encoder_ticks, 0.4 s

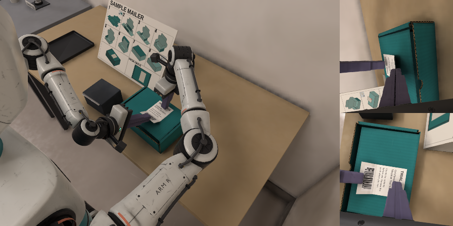R joints 82 10 -73 55 85 -91 -38, 580 -34 100, -3 22 -98, 99 -14 -6, 0. L joints 91 12 -114 121 23 -88 24, 490 -11 100, 83 -13 -54, -54 8 -84, 0. Torso joints 310. Base. Camera 105 -379 790, 51 35 -78, 56 -83 0
2978,2165,1218,2677,3014,1015,1612,0,3082,2190,752,3427,2307,1043,2318,0,310,0,0,2048

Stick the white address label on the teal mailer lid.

2966,2159,1214,2669,3006,1028,1608,0,3081,2189,752,3432,2307,1037,2321,0,310,0,0,2048
